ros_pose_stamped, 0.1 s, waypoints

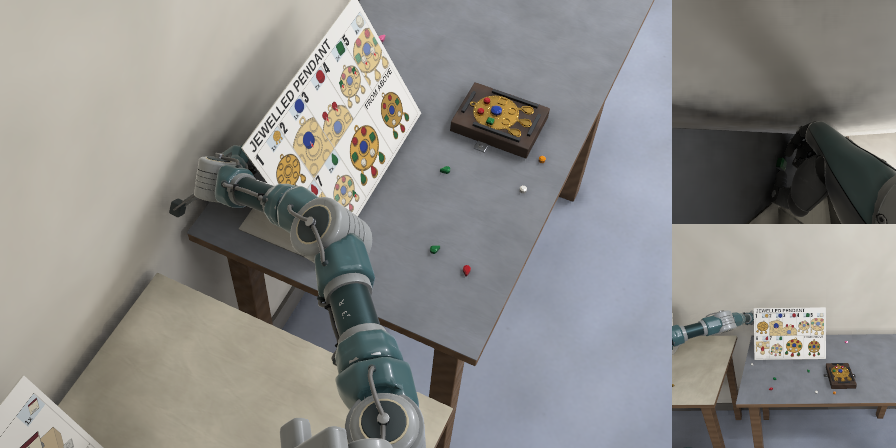R 430 -778 -1, -40 -25 -88, 53 -85 0, 12, tips 18 28 106, 17 67 107, 6 44 74, -10 40 66, -22 39 59. Base. Camera -3 304 1471, 14 -56 -81, -98 -19 -3
pose: {position: {x: 0.4301, y: -0.7776, z: -0.0012}, orientation: {x: 0.934, y: 0.265, z: -0.231, w: 0.066}}
gripper: {position: 0.0121}
thumb: {thumb_x: 0.0175, thumb_y: 0.0279, thumb_z: 0.1062}
index: {index_x: 0.0174, index_y: 0.0665, index_z: 0.1072}
middle: {middle_x: 0.0065, middle_y: 0.0436, middle_z: 0.0738}
ring: {ring_x: -0.0096, ring_y: 0.0401, ring_z: 0.0659}
little: {little_x: -0.0217, little_y: 0.0395, little_z: 0.0593}
base: {forward: 0.0000, left: 0.0000, turn_left: 0.000}

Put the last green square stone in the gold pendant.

pose: {position: {x: 0.4314, y: -0.7770, z: 0.0001}, orientation: {x: 0.933, y: 0.266, z: -0.232, w: 0.064}}
gripper: {position: 0.0047}
thumb: {thumb_x: 0.0175, thumb_y: 0.0329, thumb_z: 0.1062}
index: {index_x: 0.0183, index_y: 0.0615, index_z: 0.1072}
middle: {middle_x: 0.0065, middle_y: 0.0436, middle_z: 0.0739}
ring: {ring_x: -0.0096, ring_y: 0.0401, ring_z: 0.0660}
little: {little_x: -0.0216, little_y: 0.0395, little_z: 0.0594}
base: {forward: -0.0005, left: -0.0001, turn_left: 0.000}
